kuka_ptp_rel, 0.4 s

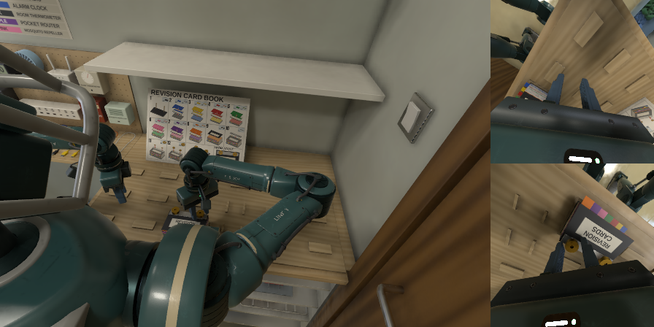R joints 84 44 -91 122 -96 88 -144, 366 -141 80, 0 0 -100, -67 74 0, 32. L joints 91 36 -90 118 -89 90 -162, 372 99 121, 0 0 -100, 90 43 0, 32. Torso joints 347. Base. Camera -96 -286 700, 76 3 -65, 9 -99 6

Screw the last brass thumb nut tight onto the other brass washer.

R: PTP_REL {A1 0.49, A2 0.01, A3 -0.38, A4 0.00, A5 0.25, A6 -0.22, A7 3.08}
R: GRIP(19.7)
L: PTP_REL {A1 0.08, A2 0.02, A3 0.07, A4 0.02, A5 0.11, A6 0.06, A7 0.00}
